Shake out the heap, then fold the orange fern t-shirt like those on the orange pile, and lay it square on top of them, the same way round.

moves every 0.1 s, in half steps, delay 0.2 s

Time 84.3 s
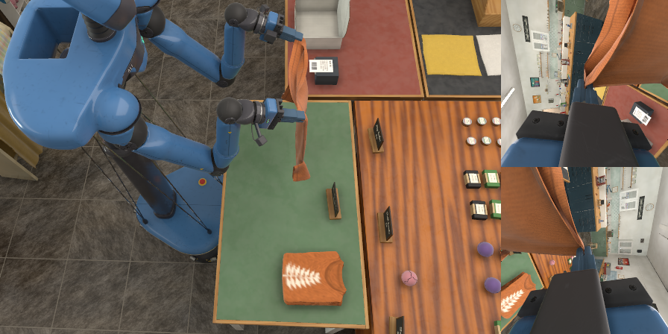C565 R529768418594534509534406503002e455826410 L532768495593534483466594506004e459826506

hold
hold
hold
hold
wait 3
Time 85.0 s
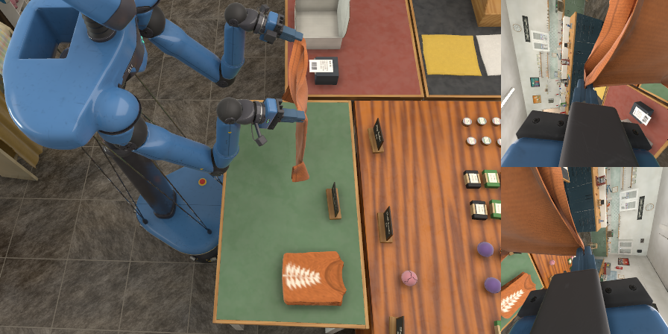C565 R529768418594534509534406503002e455826410 L532768495593534483466594506004e459826506

hold
hold
hold
hold
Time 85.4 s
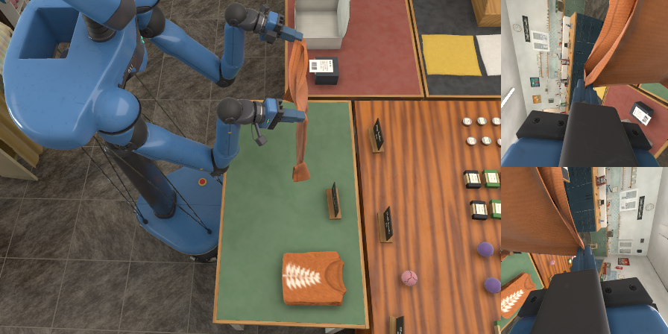C565 R529768418594534509534406503002e455826410 L532768495593534483466594506004e459826506

hold
hold
hold
hold
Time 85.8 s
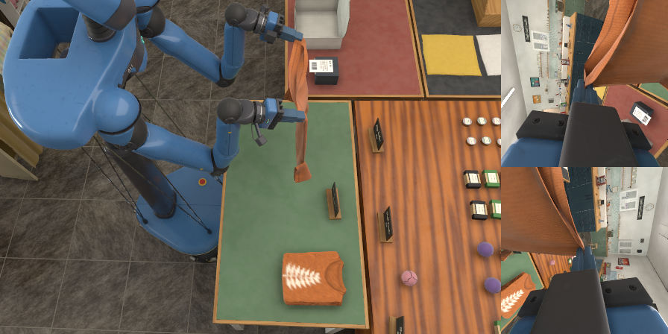C565 R529768418594534509534406503002e455826410 L532768495593534483466594506004e459826506

hold
hold
hold
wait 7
B498501500
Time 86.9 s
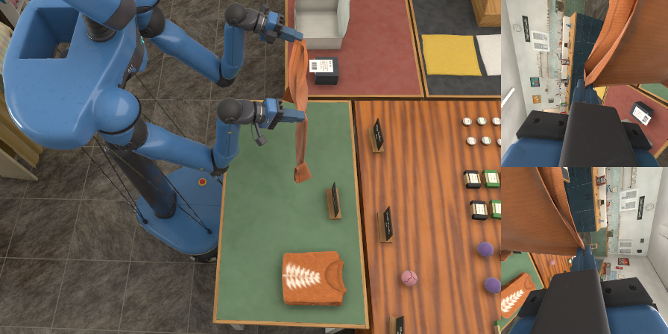C565 R529768418594534509534406503002e455826410 L532768495593534483466594506004e459826506

B491502500
B480502500
B469502500
B459504500
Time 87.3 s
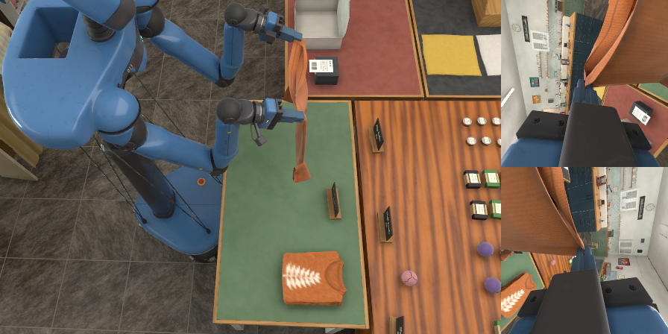C565 R528769419593534509534406503002e453826410 L531768496592535483466594506004e458826507

B451505500
B445505500
B440505500
R501500502 B437506500
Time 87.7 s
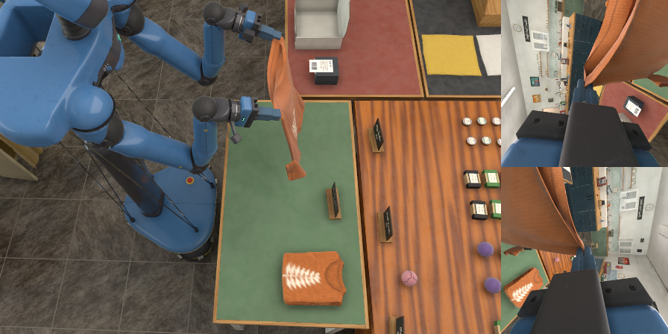C565 R507768421594534509534406503002e436826413 L510768498593534483466594506004e441826509

B437506500
B438506500
B439505500
B444505500
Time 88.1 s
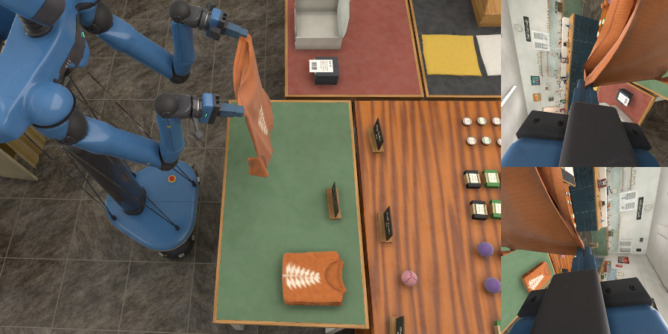C565 R479768425594534509534406503002e408826416 L482768502593534483466594506004e413826513

B451505500
B459504500
B468503500
B478502500
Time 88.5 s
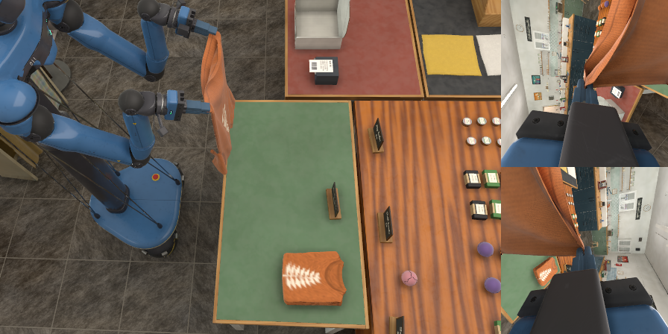C565 R454767428594533509533406503002e383826420 L457767505593534483467594506004e388826516

B489501500
hold
hold
hold
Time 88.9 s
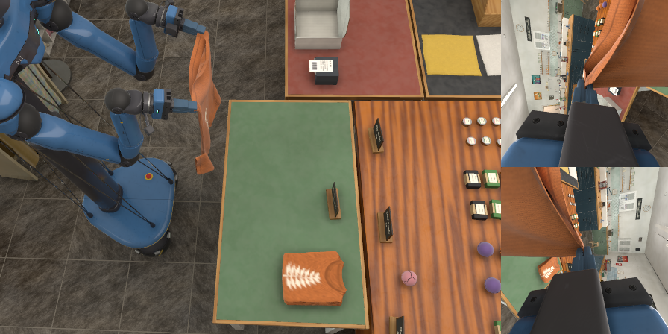C565 R446767430594534509533406503002e373826421 L449767507593534483467594506004e378826517

hold
hold
hold
R494500502 L494500502
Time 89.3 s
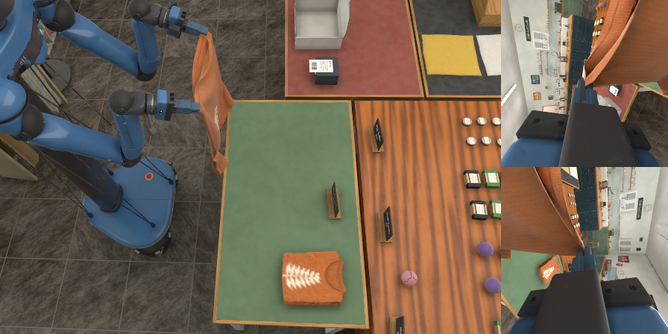C565 R448768429594534509534406503002e373826421 L451768506592534483466594506004e378826517

R490518503499500504500 L491518505501500504500
R485536507499500509500 L485536507501500508500
R478548511499500511500 L478548511502500512500
R473556513500500513500 L473556515502500514500
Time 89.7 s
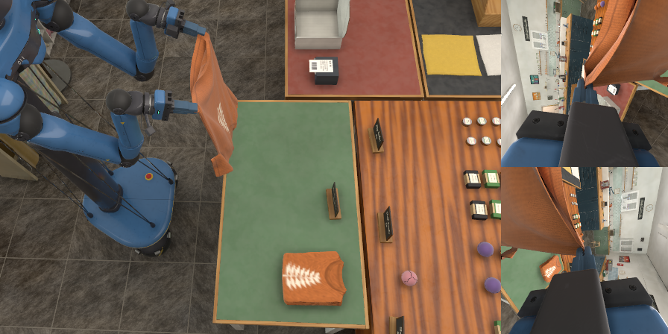C565 R446771430593536509536407503002e372826421 L449771507592536484464593506004e376826518

R473564513498500513500 L473564513502502514500
R474568511497500516500 L477570512502502514500
R480574511499500515500 L483574512502500514500
R487580511499500515500 L489578510503500516500
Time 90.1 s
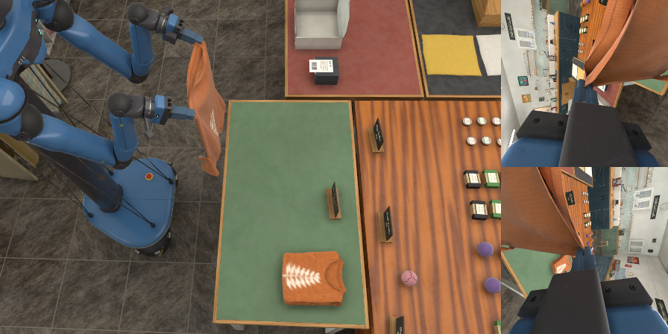C565 R441784433589545508545411504002e363832422 L444784510587546484455589508004e368832520

R490582508499500515500 L490582508503500516500
R492580507499500515500 L490582508504500513500
R490578508499498515500 L490578509504500513500
R490576508498500513500 L490574509502500514500
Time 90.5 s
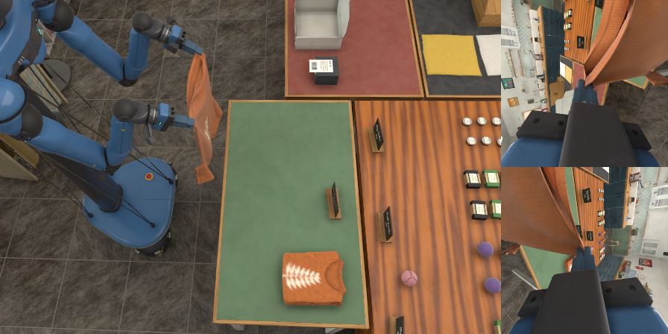C565 R438802435583555508555417505002e351838421 L441802512582556485445583510004e356838521

R494572506500500513500 L492572507502500512500
R496564506499500511500 L495566504501500510500
R497556503499500511500 L497556503501498510500
R497548503499500509500 L497546503502498508500
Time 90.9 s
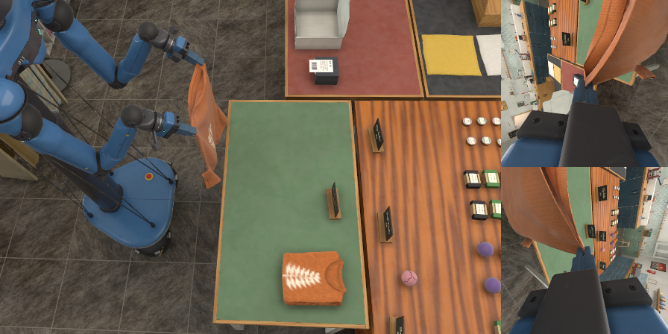C565 R436819436577563508563423506002e341842419 L439819514576564486438577512004e344842521

R498526501 L499526503501500504500
hold
hold
hold
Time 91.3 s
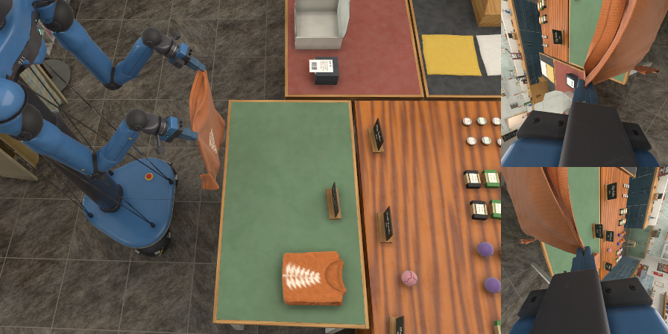C565 R436827437574567507567426507002e336843418 L439827514573567487434574512004e339843521

hold
R500500500
L501500497
hold
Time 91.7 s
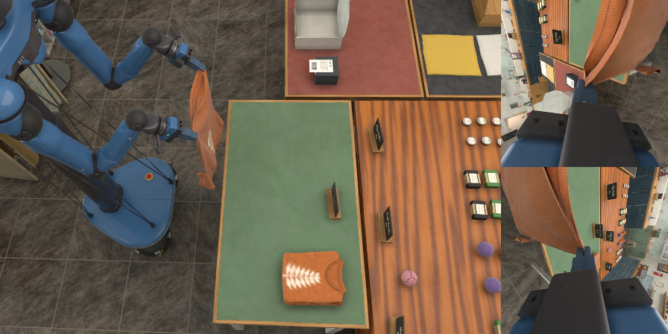C565 R436827437574567507567426507002e336843418 L439827514573567487434574512004e339843521

L499498498
hold
hold
L500500500
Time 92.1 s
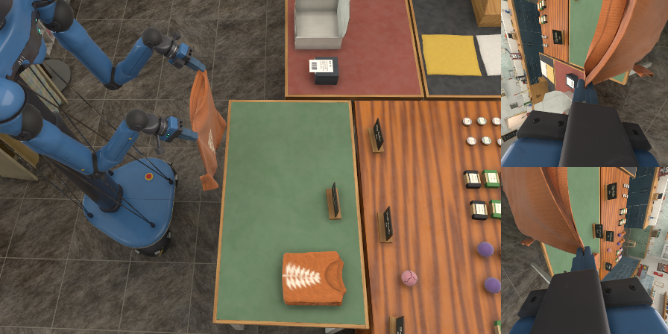C565 R436827437574567507567426507002e336843418 L439827514573567487434574512004e339843521

hold
hold
R500502500 L500504500
R500512500e502512499 L500512500e500514500
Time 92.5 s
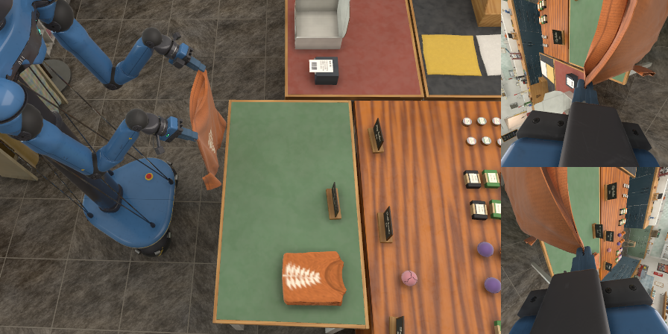C565 R436827437574567507567426507002e336843418 L439827514573567487434574512004e339843521

R498524501e503526501 L498522501e503526501
R500534500e504536501 L498532501e504536501
R500540500e500540500 L500542500e500540500
R500550500e495542497 L500550500e494542500
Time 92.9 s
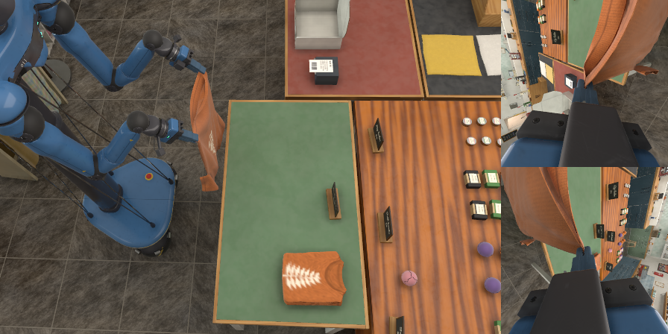C565 R436831437574567507567426507002e336846418 L439831514573567487434574512004e339846521

R500548500e495542497 L500548500e494542500
R500544500e497540499 L500544500e498540501
R498538501e502540499 L500538500e502540499
R498540501e500540500 L498540501e500540500
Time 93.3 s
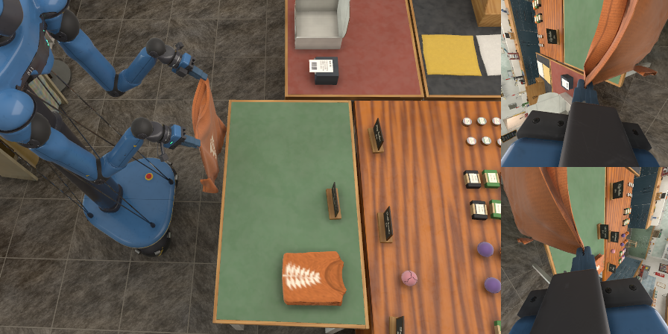C565 R436842437574567507567426507002e335855418 L439842514573567487434574512004e338856521

R500538500e502540499 L500538500e500540500
R500540500e502540499 L500538500e500540500
R499540498e502540499 L500540500e500540500
R499538498e503540501 L498538501e502540499
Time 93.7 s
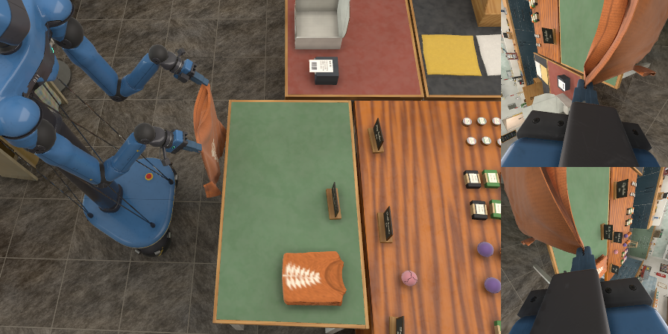C565 R436851437574567507567426507002e335864418 L439851514573567487434574512004e338865521

R498536501e503540501 L498538501e502540499
R498538501e503540501 L500538500e502540499
R500542500e500540500 L500542500e500540500
R500540500e502540499 L500540500e502540499
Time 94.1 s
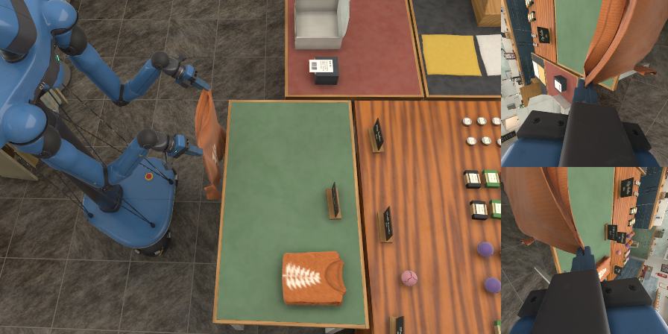C565 R436860437574567507567426507002e335873418 L439860514573567487434574512004e338874521

R500540500e502540499 L500540500e500540500
R500540500e502540499 L500540500e500540500
R500538500e502540499 L498538501e502540499
R498534501e504540501 L498534501e504540501
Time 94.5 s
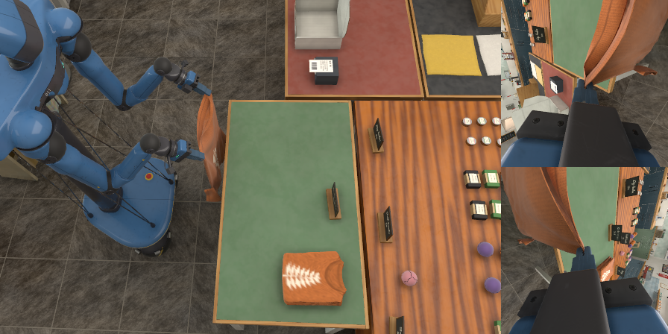C565 R436869437574567507567426507002e335883418 L439869514573567487434574512004e338883521

R498528501e509538503 L500528500e511538501
R500518500e509526501 L500518500e508528499
Re504510501 L499508498e504512499
R499502498501500502500
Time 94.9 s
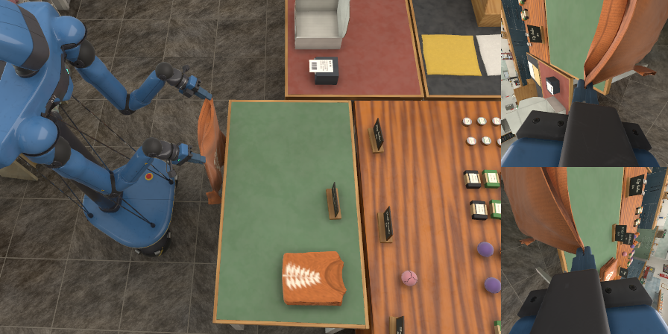C565 R436876437574567507567426507002e336892418 L439876514573567487434574512004e339892521

hold
hold
hold
hold
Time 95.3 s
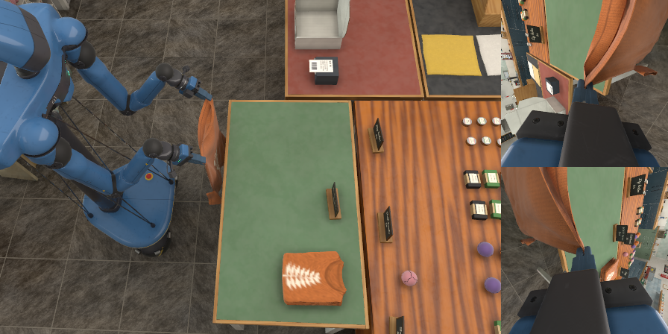C565 R436877437574567507567426507002e337893418 L439877514573567487434574512004e339893521

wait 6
B503500500
B507500500
B512500500
L504502501 B516500500
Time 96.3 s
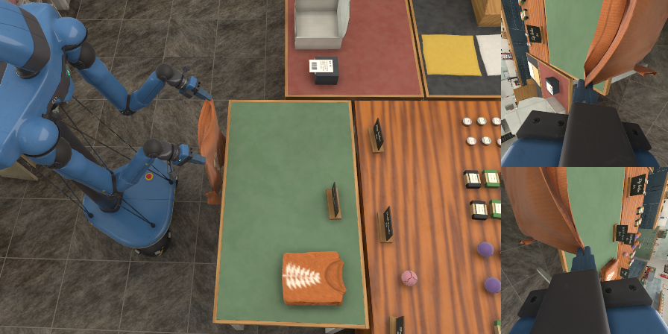C565 R436877437574567507567426507002e337893418 L439877514573567487434574512004e340893521

B520500500
B523500500
B526500500
B529500499
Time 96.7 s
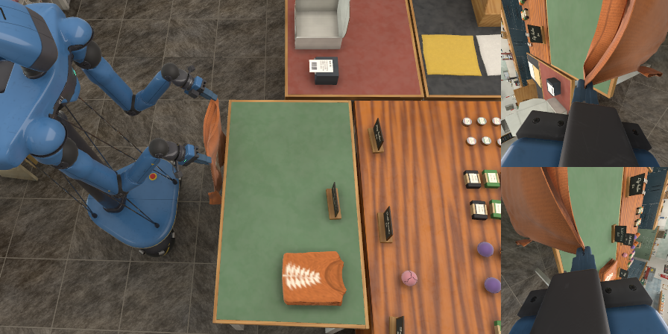C565 R443877436574567507567426507002e344893418 L446877514573567487434574512004e346893521

B532500499
B534500500
B536500500
B538500500
